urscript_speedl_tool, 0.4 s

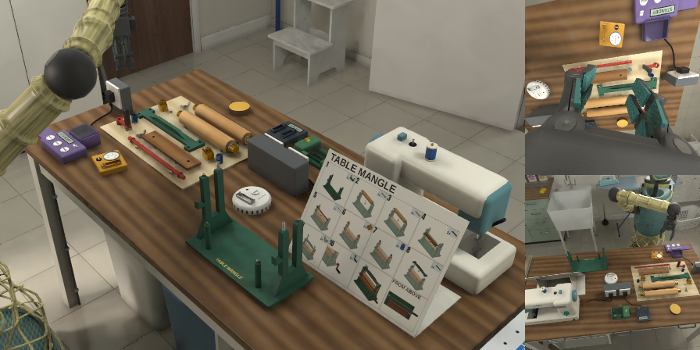R -427 860 1857, 0 100 0, -28 0 96, 63. Base. Camera 1204, -1 57 82, 100 1 0

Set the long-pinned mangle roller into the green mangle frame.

speedl(in_tool([-0.187, 0.083, 0.159, 0.00, -0.01, 0.75]), a=5)
rq_move(125)
set_base([0.000, 0.000, 0.000])
